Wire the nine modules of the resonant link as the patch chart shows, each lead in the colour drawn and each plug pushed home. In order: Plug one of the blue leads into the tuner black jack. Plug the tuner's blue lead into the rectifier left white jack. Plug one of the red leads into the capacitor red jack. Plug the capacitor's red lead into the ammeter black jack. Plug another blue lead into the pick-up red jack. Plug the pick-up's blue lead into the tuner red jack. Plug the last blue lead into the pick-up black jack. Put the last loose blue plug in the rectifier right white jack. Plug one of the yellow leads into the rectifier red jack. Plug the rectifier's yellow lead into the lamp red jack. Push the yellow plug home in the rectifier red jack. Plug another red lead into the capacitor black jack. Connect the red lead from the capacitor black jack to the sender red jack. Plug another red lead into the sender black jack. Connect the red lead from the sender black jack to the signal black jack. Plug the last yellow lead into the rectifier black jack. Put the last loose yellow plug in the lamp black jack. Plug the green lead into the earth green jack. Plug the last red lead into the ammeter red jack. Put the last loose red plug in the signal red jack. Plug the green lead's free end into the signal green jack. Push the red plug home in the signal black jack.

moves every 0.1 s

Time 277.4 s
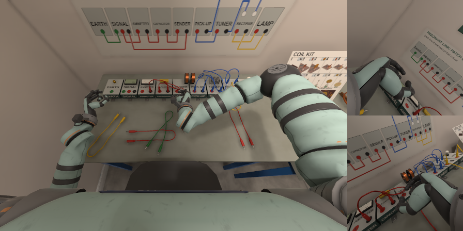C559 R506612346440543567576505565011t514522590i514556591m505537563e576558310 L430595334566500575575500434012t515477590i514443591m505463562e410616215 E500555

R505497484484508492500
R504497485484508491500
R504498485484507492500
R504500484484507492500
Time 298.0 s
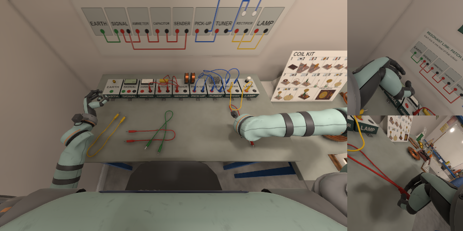C559 R587630297499600506600500508000t515530589i516547591m505538553e626553275 L430595334566500575575501434012t515477590i514443591m505463562e410616216 E500555

R490462527513501500500
R489462530514501500500
R488463530515501501500
R485465527516501501500
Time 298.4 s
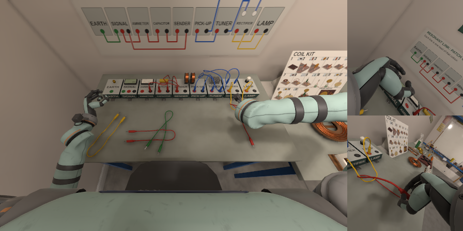C559 R584615309499597524600499507000t515530589i516547591m505538553e624545278 L430595334566500575575500434012t515477590i514443591m505463562e410616216 E500555

R481467525517501500500
R474473521517501500500
R467477517518501501500
R464480515518500501500
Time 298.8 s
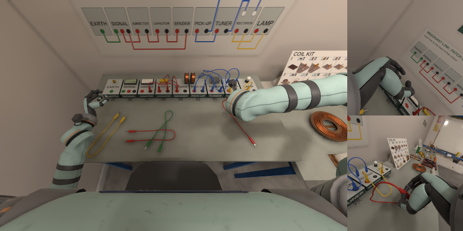C559 R572601322499586551600499505000t515530589i516547591m505538553e615540289 L430595334566500575575500434012t515477590i514443591m505463562e410616216 E500555

R462484515517500501500e452475537
R463490518517501501500e445473535
R464497522516501501500e444482530 Le500499500
R465506526515501501500e449498525
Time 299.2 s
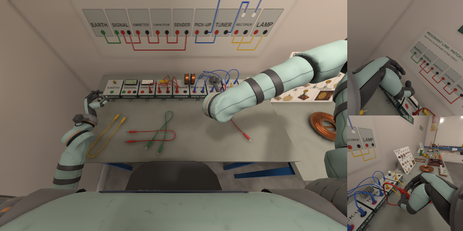C559 R556597332499570572600498503000t515530589i516547591m505538553e593531304 L430596334566500575575501434012t515477590i514443591m505463562e410616216 E500555

R467513530514501501500e457514520
R468515533513500501500e462522515
R468516532513500501500e465529511
R469516530514500501500i504481485
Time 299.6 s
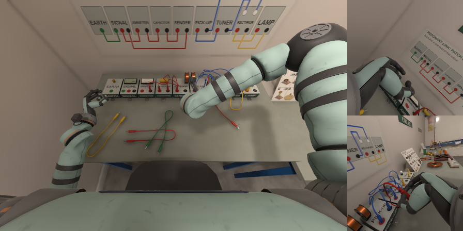C560 R541603347500554584600498501000t515530589i516547591m505538553e574539311 L430595333566500575575500434012t515477590i514443591m505463562e410616215 E500555

R470514530515500501500
R471513529515500501500
R473512528516500501500
R477512526516500502500
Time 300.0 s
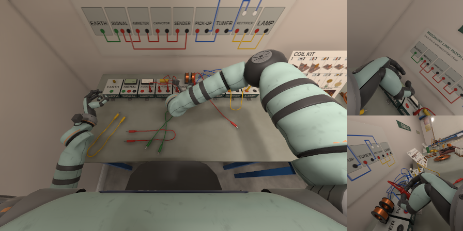C559 R528608361501532595600498500000t515530589i516547591m505538553e559552313 L430595334566500575575500434012t515477590i514443591m505463562e410616215 E500555

R481513523515500502500
R488516518512500501500e482533491
R495519514508499500500
R500522510505499500500
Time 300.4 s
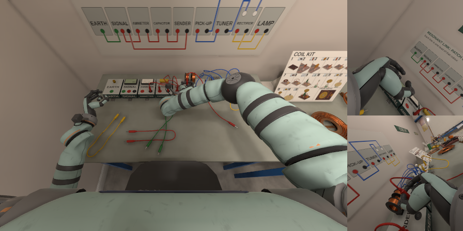C559 R521614370501515599600500499000t515530589i516547591m505538553e549566309 L430595333566500575575500434012t515477590i514443591m505463562e411616215 E500555

R502522508503500500500
R502517505501500500500
R503510502
R503505500500500500500
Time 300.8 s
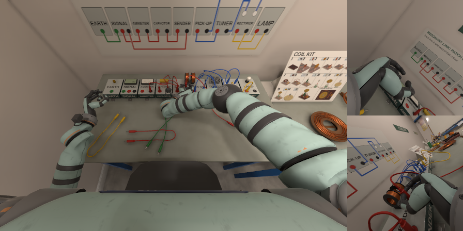C559 R521623374501510599600499499000t515530589i516547591m505538553e545573306 L430595334566500575575500434012t515477590i514443591m505463562e411616215 E500555

hold
R502499499
hold
hold
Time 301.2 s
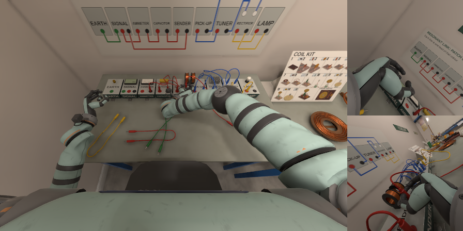C559 R521623374501510599600499499000t515530589i516547591m505538553e544573306 L430595334566500575575500434012t515477590i514443591m505463562e410616215 E500555

hold
R502499499
R503499499t503518490i504481484
hold
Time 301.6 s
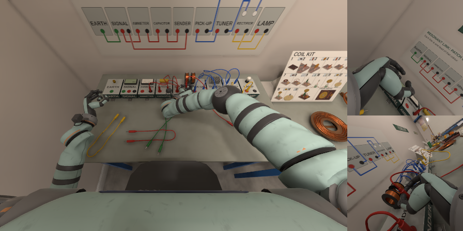C559 R522623374501510599600499499000t515530589i516547591m505538553e545573306 L430595334566500575575500434012t515477590i514443591m505463562e410616215 E500555

hold
hold
R500501500
R498504500
